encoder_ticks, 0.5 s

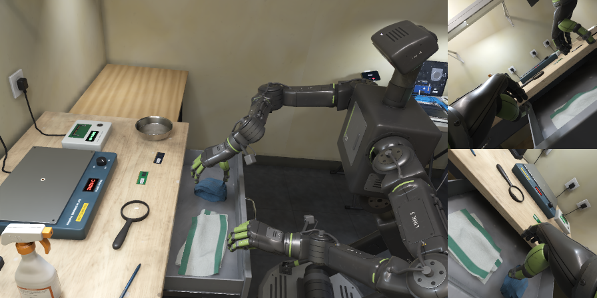R joints 79 7 -85 91 42 -85 65, 512 72 170, 4 -13 -99, 96 28 1, 80, tips 15 -1 125, 21 94 126, 4 94 125, -13 94 122, -27 95 107. L joints 47 90 -97 135 -54 -51 124, 404 304 154, 67 -9 -73, -73 8 -68, 10, tips 15 -34 124, 21 -58 125, 5 -59 125, -12 -59 122, -27 -61 109. Torso joints 413. Base. Camera 425 941 876, 5 -83 -56, -99 -13 10
2942,2124,1084,3080,2521,1078,2786,80,15,-1,125,21,94,126,4,94,125,-13,94,122,-27,95,107,2588,3071,946,3586,1438,1465,3458,10,15,-34,124,21,-58,125,5,-59,125,-12,-59,122,-27,-61,109,413,0,0,2048

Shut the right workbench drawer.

2942,2124,1084,3078,2521,1079,2784,80,15,0,125,21,94,126,4,94,125,-13,95,122,-27,96,107,2387,3006,785,3510,1059,1141,3611,4,15,-33,124,21,-59,126,4,-59,126,-12,-59,122,-28,-61,109,413,0,0,2048
